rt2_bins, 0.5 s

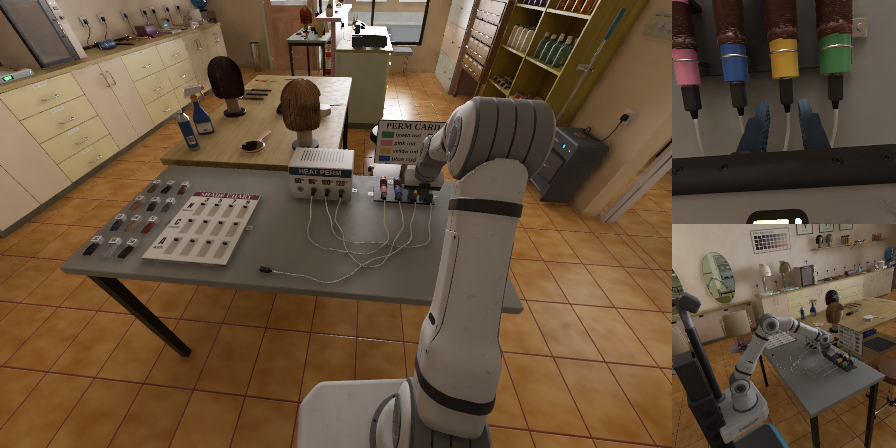R 690 -145 72, 33 -5 -94, -12 -99 0, 29. Base. Camera 6 147 609, 72 -2 -69, -3 -100 0

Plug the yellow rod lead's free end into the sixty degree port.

0 80 188 146 128 131 179 189 128 128 128
